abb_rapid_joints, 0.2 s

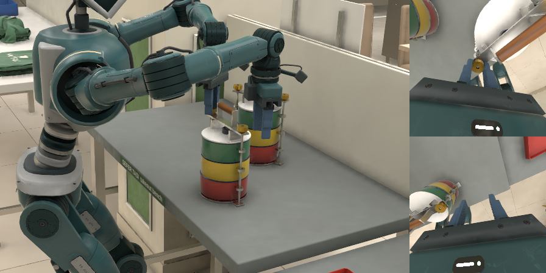R joints 124 56 -112 98 -71 95 33, 452 -302 1072, -1 -1 -100, 12 -99 1, 50. L joints 110 8 -94 97 -70 87 53, 372 -47 1042, 0 0 -100, -57 -82 0, 24. Torso joints 378. Base. Camera 101 -1680 1584, 14 92 -35, 99 -14 3
T_ROB_R: MoveAbsJ [124.3,55.9,-112.4,98.3,-70.7,94.5,32.5], vmax, fine, tool0;
T_ROB_R: g_MoveTo 49.8;
T_ROB_L: MoveAbsJ [110.4,7.9,-93.8,96.6,-69.8,86.8,52.9], vmax, fine, tool0;
T_ROB_L: g_MoveTo 24.1;
Set_torso [377.7];
Set_base [0.0,0.0,0.0];

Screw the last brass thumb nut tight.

T_ROB_L: MoveAbsJ [107.6,8.1,-90.9,96.7,-72.3,89.1,25.8], vmax, fine, tool0;
T_ROB_L: g_MoveTo 0.1;
Set_base [0.1,-0.3,0.0];
